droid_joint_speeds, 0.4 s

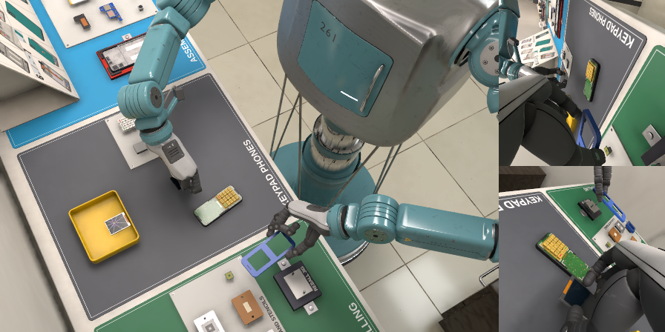R joints 40 26 -43 86 69 -73 -49, 464 -102 48, 0 -1 -100, 13 99 -1, 18, tips 17 23 107, 17 70 108, 6 44 65. L joints 43 60 -70 121 49 -29 -46, 426 150 88, 64 -7 -76, 10 99 0, 27, tips 15 -18 124, 15 -74 125, 6 -46 62. Torso joints 389. Base. Camera 773 331 1145, -35 -29 -89, -71 70 5

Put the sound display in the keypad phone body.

[0.09, -0.35, -0.18, -0.18, -0.21, 0.07, 0.12, 0.96, 0.000, 0.000, 0.000, 0.000, 0.000, 0.000, 0.000, 0.000, 0.000, 0.00, 0.00, 0.00, 0.00, 0.00, 0.00, 0.00, 0.88, 0.000, 0.000, 0.000, 0.000, 0.000, 0.000, 0.000, 0.000, 0.000, 0.000, 0.000, 0.000, 0.000]
